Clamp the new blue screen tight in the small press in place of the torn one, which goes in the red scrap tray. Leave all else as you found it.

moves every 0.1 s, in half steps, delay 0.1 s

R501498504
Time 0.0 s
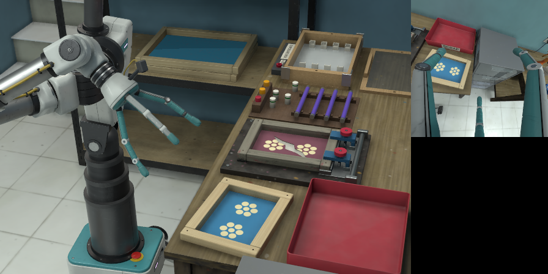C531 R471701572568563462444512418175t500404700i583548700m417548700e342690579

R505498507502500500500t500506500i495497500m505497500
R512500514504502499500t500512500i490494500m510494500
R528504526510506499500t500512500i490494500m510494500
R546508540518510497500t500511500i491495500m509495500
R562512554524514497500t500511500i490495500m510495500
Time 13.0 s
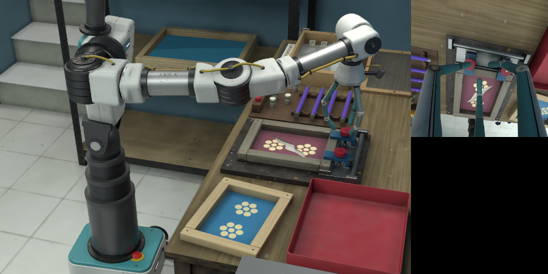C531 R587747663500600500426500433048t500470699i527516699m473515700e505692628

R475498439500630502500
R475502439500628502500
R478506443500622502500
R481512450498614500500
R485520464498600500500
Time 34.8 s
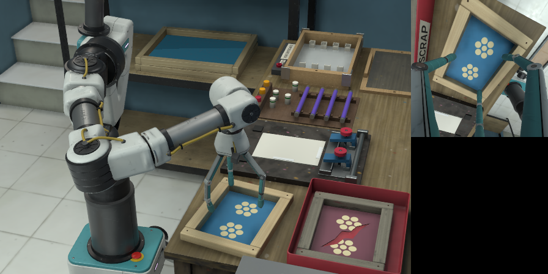C531 R506757597503600499410503543131t500429699i562536701m437536700e429698553

Ri509505500m492505500
Ri509505499m491505499
Ri508505499m492505499
Ri508505499m492505499
Ri507504499m493504499
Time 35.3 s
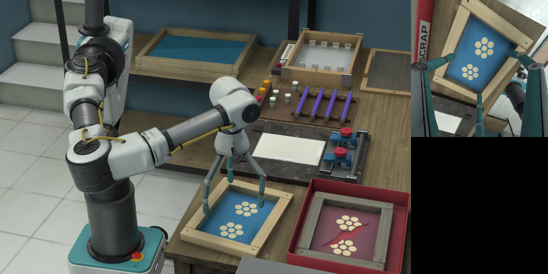C531 R506757597503600499410503543152t500429699i576544700m424544700e429698553

Ri507504499m493504499
Ri505503499
hold
R498500502
R498504502
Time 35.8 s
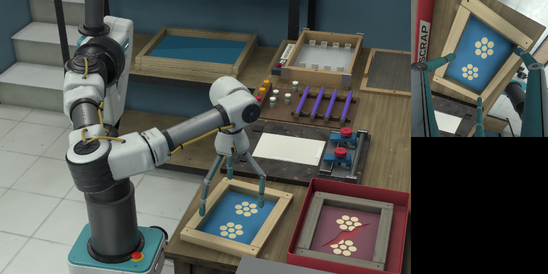C531 R506757597503600499410503543165t500429699i585549699m415549699e429698553

R498512502
R498522502
R498532502
R498536502e490504497
R499536504
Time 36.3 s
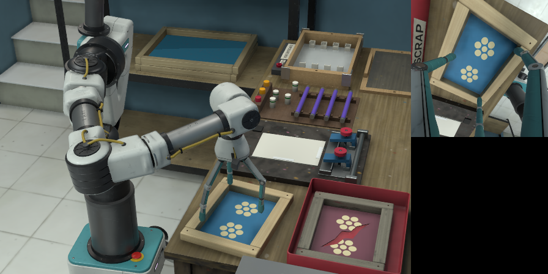C531 R506764597503600499410503543165t500429699i585549699m415549699e428699552

R499534504
R498530502
R498522502
R498514502
hold
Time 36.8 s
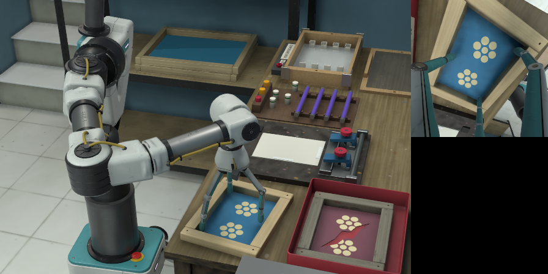C531 R506770597503600499410503543165t500429699i585549699m415549699e428700552

hold
hold
Rt500490501i508504497m491505496
Rt500491501i519511491m480511490
Rt500490500i518510490m482510490
Rt500489499m487508492
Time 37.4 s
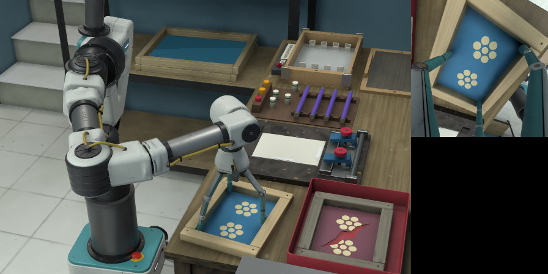C531 R506770597503600499410503543175t500422701i597556693m403555693e428700552

R498498502t500487498i514509490m484512487
Rt500484497i520513485m481515485
Rt500479494i520515484m481517484
Rt500474492i520515484m481517484
Rt500473491i520516484m481517484
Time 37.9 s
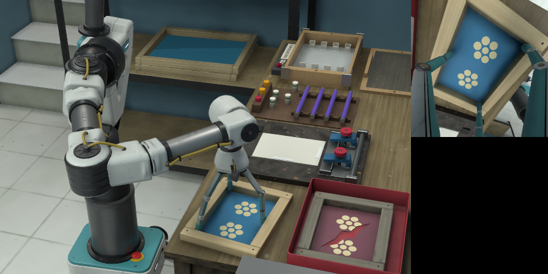C531 R506770597504600498410504543175t500421701i598555692m403555693e427700552

Ri519517484
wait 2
R498490502
R499480504
R501460506
R501438510
R502418512
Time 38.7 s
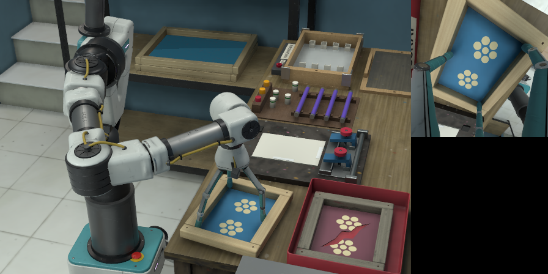C531 R506765598503600499410503543175t500421701i598555692m403555693e429699552

R502414514
R502424512
R501444510
hold
R499482504
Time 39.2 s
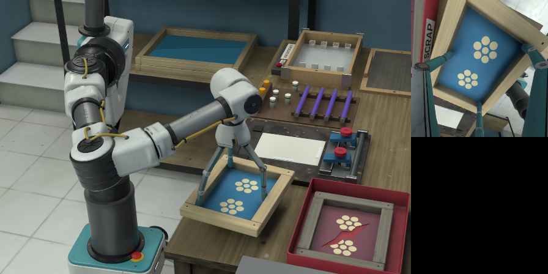C531 R507752600503600499410503543175t500421701i598555692m403555693e432696553

hold
R498494502500502498500
hold
hold
R502492512498494500500
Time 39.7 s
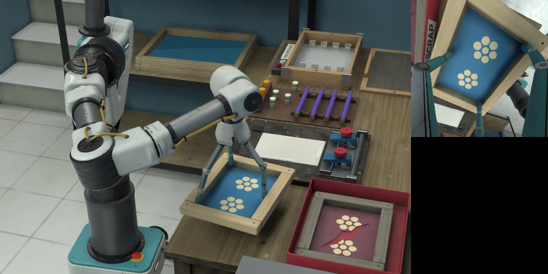C531 R507751600503600499410504544175t500421701i598555692m403555693e432696553

R505490521498488500500
R509486537500476498500
R513484551500466498500e534494509
R520480568500456498500e548492513
R523478579500448500500
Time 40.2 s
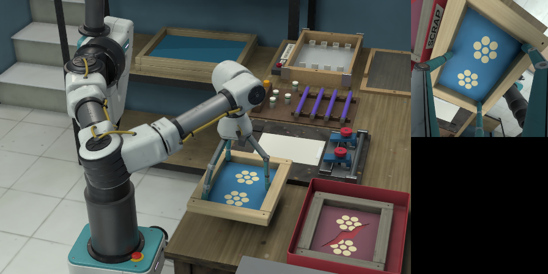C531 R510749609504600499402504522175t500421701i598555692m403555693e439696555

R526478585500444500500
R526480585500444500500
R526484585500444498500
R524488585500444498500
R524492585500444500500
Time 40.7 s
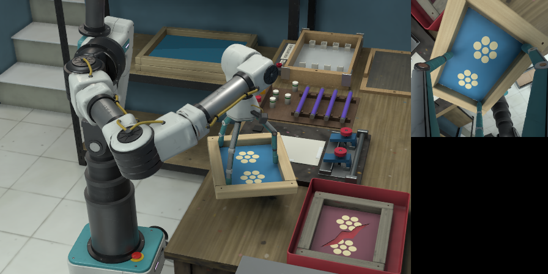C531 R515747626504600501402504483175t500421701i598555692m403555693e455695562

R524496583500444500500
R526498583500444500500
R526498583500444498500e561498542
R526498585500444498500e561498546
R526496585502444498500e557498546
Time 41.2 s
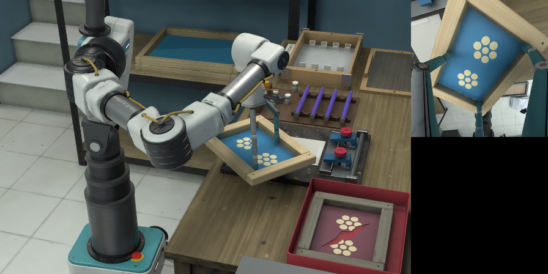C531 R521747644503600502418503443175t500421701i598555692m403555693e471695572

R526498585502444498500e558502550
R526498585502442500500e556502553
R524498585500442498500
R524498585500444498500
R525502577500450498500
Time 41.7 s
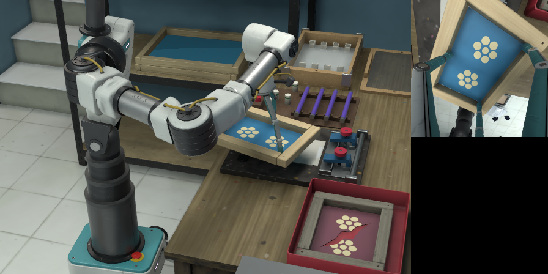C531 R527748662502600503450504413175t500421701i598555692m403555693e484695585

R526508567500456500500
R527518549502466500500
R527528533502476498500
R526532514
R523534503
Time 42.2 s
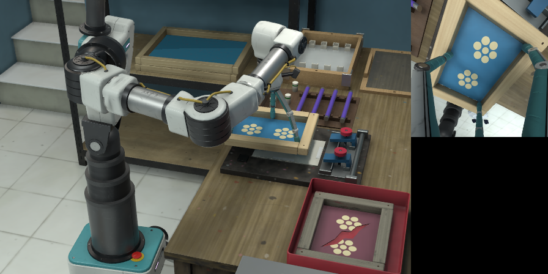C531 R534754672501600504473504404175t500421701i598555692m403555693e491697593

R516526500
R510516499
R504506501500500500500
hold
hold
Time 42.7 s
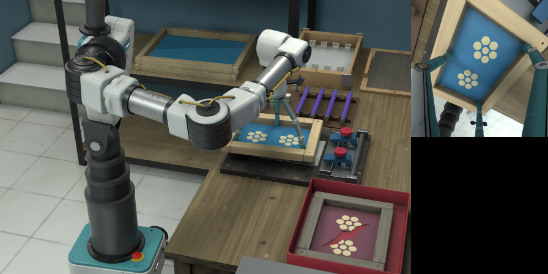C531 R536758672501600504473504404175t500421701i598555692m403555693e491699594

hold
R502500502
R506506499
R512512498
R516516496
R516512496
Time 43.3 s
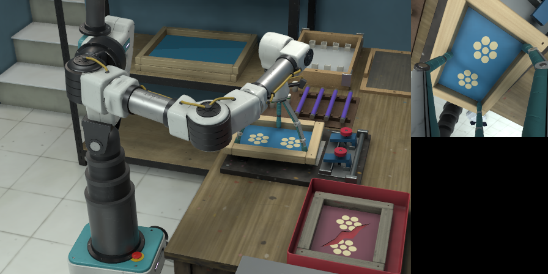C531 R538760671501600504473504404175t500421701i598555692m403555693e491701594

R516506496
R512500496
R510498497
R505496495
R501494496
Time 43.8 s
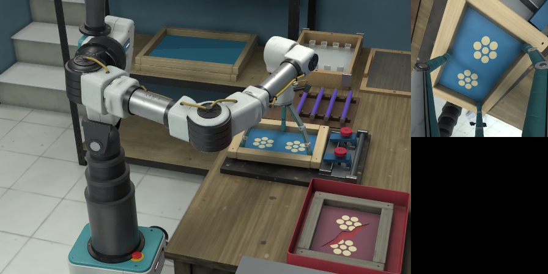C531 R541762670501600504473504404175t500421701i598555692m403555693e491701594

R500494498500502500500
R500494502500504500500
R501496506500506500500
R503498508500506500500
R503502508
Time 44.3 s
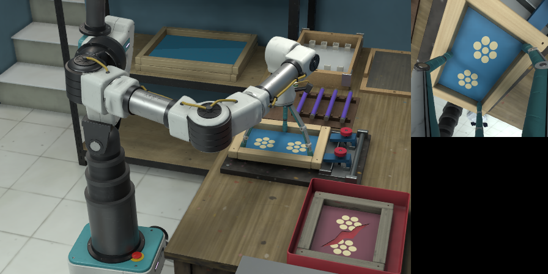C531 R542762670501600504471504404175t500421701i598555692m403555693e491701594

R503504506500504500500
R501504506
R501502504
hold
hold
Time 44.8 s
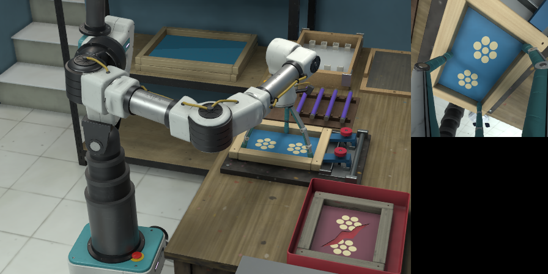C531 R542764670501600504469504405175t500421701i598555692m403555692e492702595

hold
R498496498500500500500t500498498i483491508m516492507
R495494495t500503498i478489508m521489507
R495492495t500508499i475487508m524487507
Rt500512500i484491502m516491502
R498492500t500512500i489494500m511493500
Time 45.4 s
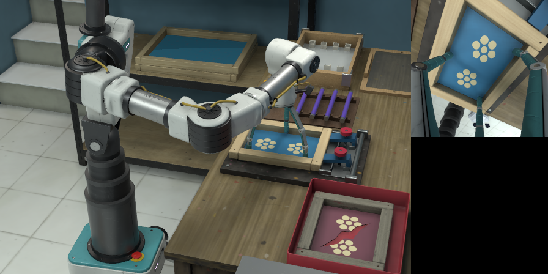C531 R542763669501600504469504405152t500427700i575543700m425543699e491702594

R498486502t500512500i490494500m511494500
R500474502500496498500t500512500i489494500m511494500
R503464504499490496500t500512500i489494500m511494500
R509456505499480490500t500512500i490494500m511494500
R515454504500470486500t500512500i489494500m511493500
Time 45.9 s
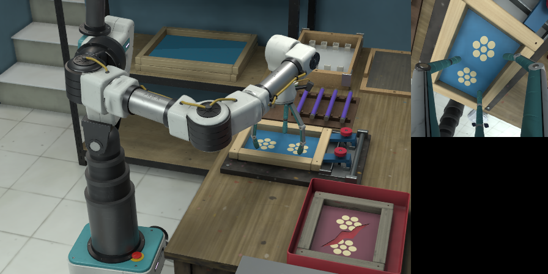C531 R543759669503600504473505404112t500446699i558533699m442533699e491699594

R521454505499460480500t500512500i489494500m511493500
R525454505501452476500t500512500i489494500m511494500
R527460506500446474500t500512500i490494500m511494500
R529466506500442472500t500505500i490494500m511494500
R531476508500442472500t500505500i490494500m510494500
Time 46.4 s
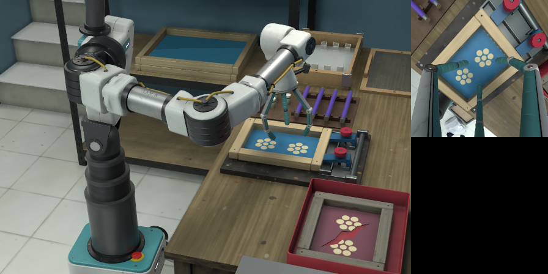C531 R549750670517598508507506400073t500466700i541524699m460523699e489695591

R533482505500442472500t500503500i490494500m510494500
R533492507500444472500i490494500m509495500
R535496507502444471500t500516496i482489496m518489496
R535498505502442471500t500501500i499499500m501499500
R535498505500442472500t500501500i497499500m502499500
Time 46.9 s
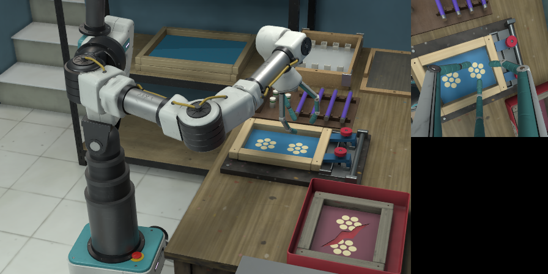C531 R558747672533592521553500415033t500478697i521512697m480511697e485698586

R535498505500442472500t500492502i505503502m494504502
R535500507500442472500
R537500507502444471500m498501501
R537500505502444471500t500499500
R537502505500446474500
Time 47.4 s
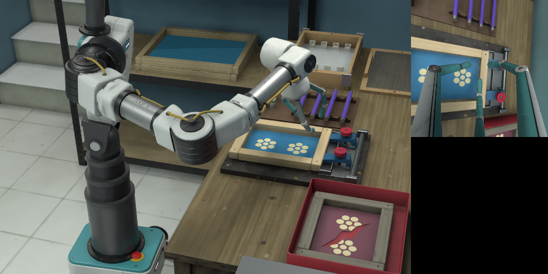C531 R566747674539585535580487442047t500470699i526515699m474515699e482705582

R535506503501452476500
R533512503499462482500
R528518500500474486500
R522522501499484492500
R516524498
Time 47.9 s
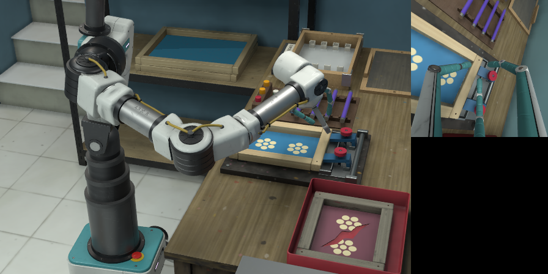C531 R574749675538579547592475468047t500470699i526515699m474515700e481711583

R510518501
R506514501
R504506501
hold
hold
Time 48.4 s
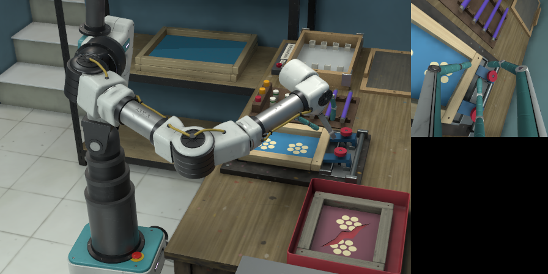C531 R576753675538579548592474470047t500470699i526515699m474515700e482712584

hold
R498506502
R498514502
R496524503
R498528502
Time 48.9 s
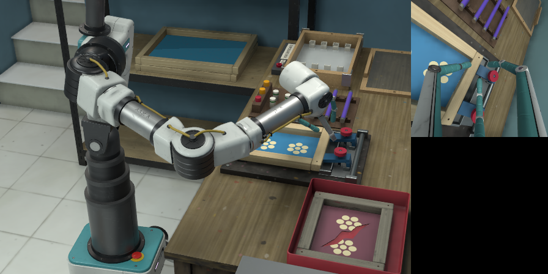C531 R576755675538579548592474470047t500470699i526515699m474515700e481714584

R498530502
R499528504
R499524508
R502520512
R502512516
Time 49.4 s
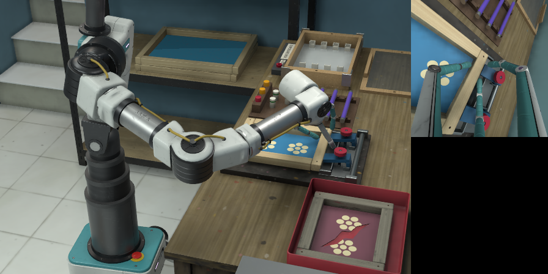C531 R576761675538579548592474470047t500470699i526515699m474515700e481717585

R505504518
R505498520
R503494518500500498500
R498490514499500490500
R495488509495500480500
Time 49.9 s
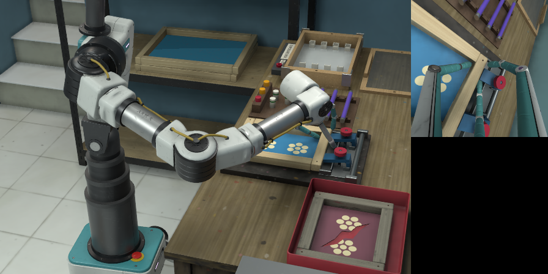C531 R577762679539579548591473470047t500470699i526515699m473515700e482717586

R493490505493500477500
R495492505493500479500e487492482
R502494502494500485500e492494489
R508496499
R512496498
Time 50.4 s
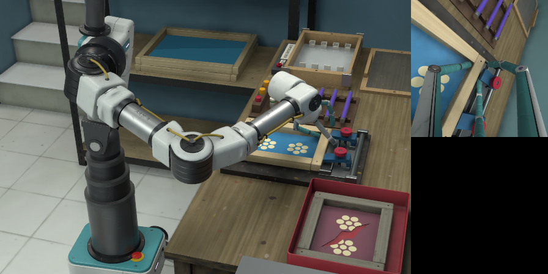C531 R578760679549575544587459472048t500469699i526515699m473514700e480716583

R510496499
R510496499m502501499
Rm502502499
R500498498t500503500
R493496493500500500500t500504500m501503500
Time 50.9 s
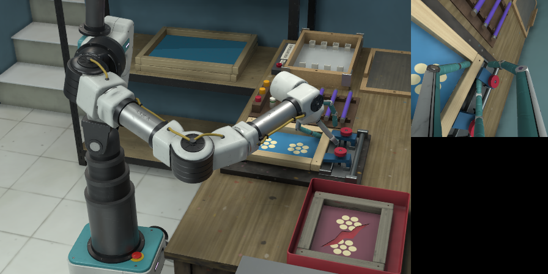C531 R579760678549575544587459472048t500468700i526515699m474513699e481716584

R486494488500500502500m501504500
R483490482501500504500t500504499
R485478480503500508500m502502500
R487468482504500512500m501500500
R490470483502500512500t500499500m499498500
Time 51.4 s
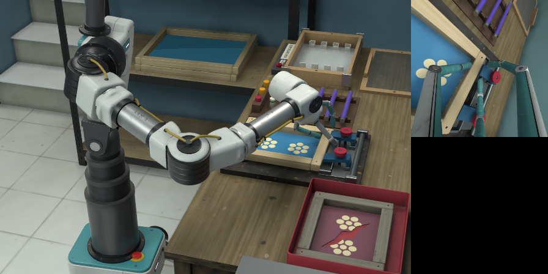C531 R577757674546576546588463471046t500472699i526515699m475517699e478714581

R492474483498502512500t500498500
R488478469492504515500
R486478456489504520500
R481484438485504524500
R478490428484506527500
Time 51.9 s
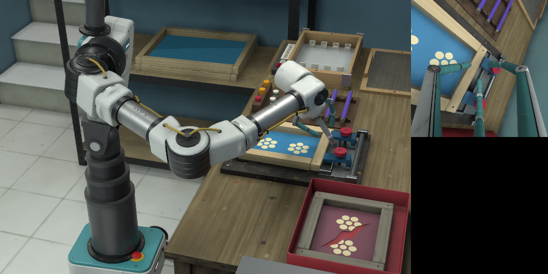C531 R574754666537584540592473471047t500470699i526515699m474515699e479709581

R477494424484506527500
R480496428486506526500
R484498442487504522500
R488498459490502516500
R493498479
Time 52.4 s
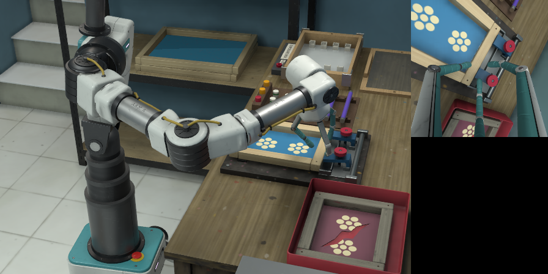C531 R569754650523592530594487469047t500470699i526515699m474515699e479703580

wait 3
R498498502
hold
hold
R498506502
R498514502
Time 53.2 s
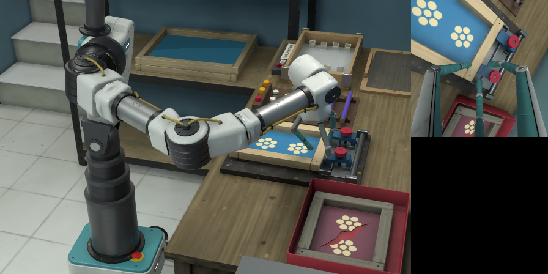C531 R569754649522593529594488469047t500470699i526515699m474515699e479703580

R498522502
R498526502
R499526504
R499526506
R499522510
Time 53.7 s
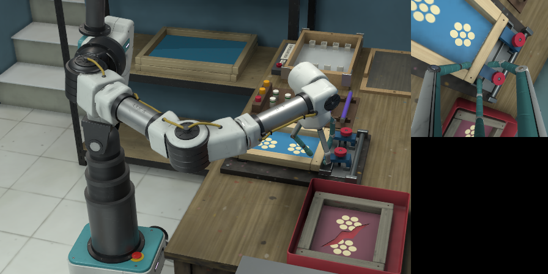C531 R569760649522593529594488469047t500470699i526515699m474515699e479706580

R500518512
R502510516
R504504516
R505498518
R502494516
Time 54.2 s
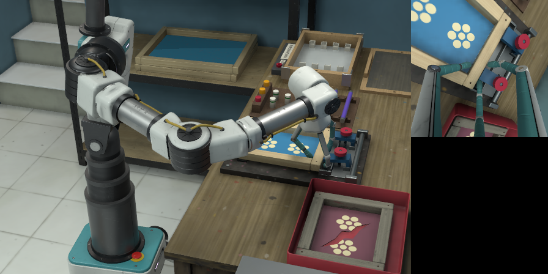C531 R569763652522593529594488469047t500470699i526515699m474515699e480707581

R500488512497500490500
R495486509493500481500
R493486507492500475500
R491488505492500475500
R496492503493500483500m502501500
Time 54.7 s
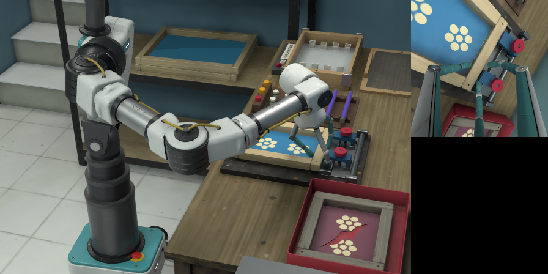C531 R570761653533591526592475470048t500470699i526515699m472515699e477706578

R502496502
R508496499m504501500
R510496499
R508496499
R506496501498500498500t500501500m504504500
